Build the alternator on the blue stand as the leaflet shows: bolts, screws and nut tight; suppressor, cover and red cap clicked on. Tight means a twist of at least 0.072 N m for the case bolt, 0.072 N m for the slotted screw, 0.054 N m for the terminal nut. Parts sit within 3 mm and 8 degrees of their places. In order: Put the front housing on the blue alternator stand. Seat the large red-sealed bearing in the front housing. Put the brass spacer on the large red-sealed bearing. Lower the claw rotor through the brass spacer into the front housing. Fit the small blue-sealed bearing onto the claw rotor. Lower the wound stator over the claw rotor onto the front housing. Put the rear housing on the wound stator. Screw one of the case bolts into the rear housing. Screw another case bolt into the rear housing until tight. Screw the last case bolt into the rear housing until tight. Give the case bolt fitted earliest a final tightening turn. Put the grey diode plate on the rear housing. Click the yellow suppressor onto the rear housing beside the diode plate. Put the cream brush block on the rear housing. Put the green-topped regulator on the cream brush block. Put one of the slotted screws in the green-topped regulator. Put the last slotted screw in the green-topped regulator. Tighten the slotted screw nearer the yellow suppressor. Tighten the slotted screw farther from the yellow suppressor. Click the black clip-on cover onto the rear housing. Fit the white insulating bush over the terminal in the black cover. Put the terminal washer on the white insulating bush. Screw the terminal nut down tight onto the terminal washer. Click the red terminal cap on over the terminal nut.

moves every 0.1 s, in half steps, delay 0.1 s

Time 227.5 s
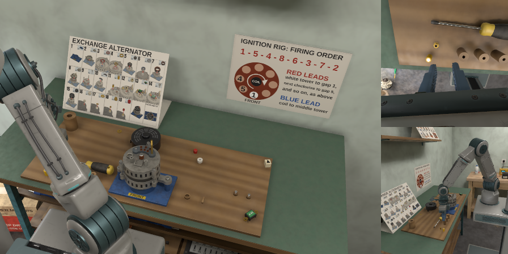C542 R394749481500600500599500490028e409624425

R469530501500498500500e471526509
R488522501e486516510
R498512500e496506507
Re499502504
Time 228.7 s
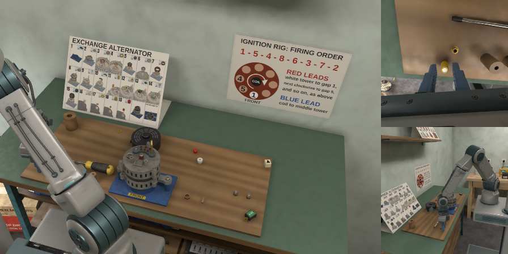C542 R387763481500600500600500491028e401633431

R500506500
hold
hold
R500498500500500500472
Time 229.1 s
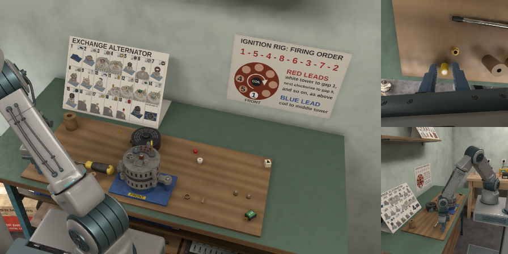C542 R387764481500600500600500491028e401634432

hold
hold
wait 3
R510474498
R522448497
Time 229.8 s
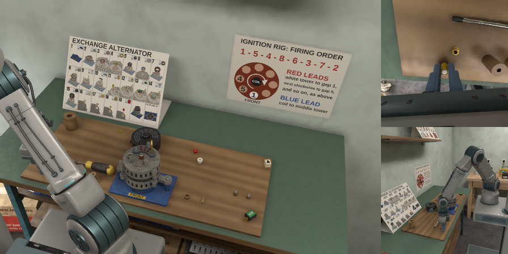C542 R386764481500600500600500491012e401634432

R552436493500496502500
R578442491500494500500
R599446490498494500500
R602446487498494500500e564454476
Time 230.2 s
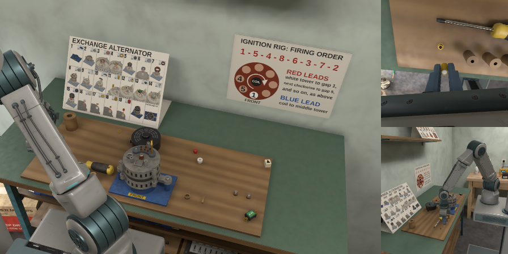C542 R396753480499600500600501494012e409625428

R604448487500492500500
R604450487500492498500
R606452488500494498500
R606452488500494498500
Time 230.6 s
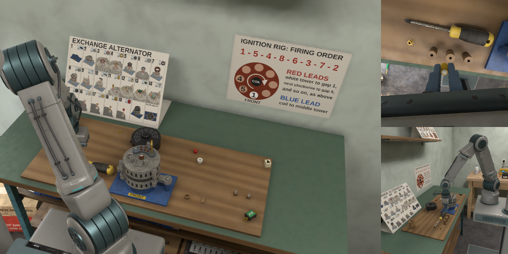C542 R417742478499600500600501499012e424616423

R606450486500494498500
R604450487500492500500
R602452489500494500500
R597456491500494498500
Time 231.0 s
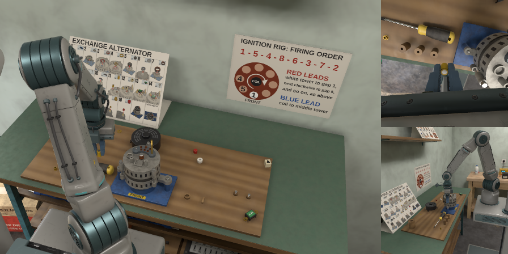C542 R439732476499600500600501504012e438609416

R584462490498494499500
R568472492
R550488496500496500500
R534504496
